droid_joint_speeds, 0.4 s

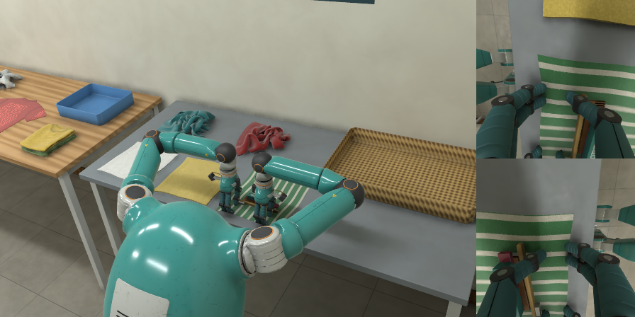R joints 112 54 -65 122 96 -95 -86, 401 -65 18, -2 0 -100, -100 0 2, 27, tips 0 -23 146, 12 21 146, -12 22 147. L joints 114 57 -68 122 -83 93 92, 407 78 18, -1 0 -100, 100 1 -1, 28, tips 0 23 146, 12 -22 146, -12 -22 146. Torso joints 334. Base. Camera -703 -715 1153, 69 46 -56, 50 -86 -10

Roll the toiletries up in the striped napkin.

[-0.02, 0.00, -0.01, -0.01, -0.02, 0.01, -0.01, 0.77, 0.000, 0.000, 0.000, 0.000, 0.000, 0.000, 0.000, -0.004, 0.001, -0.02, -0.01, -0.01, 0.00, -0.03, -0.01, 0.00, 0.78, 0.000, -0.003, -0.001, 0.000, 0.000, 0.000, 0.000, 0.000, 0.000, -0.001, 0.000, 0.000, 0.000]
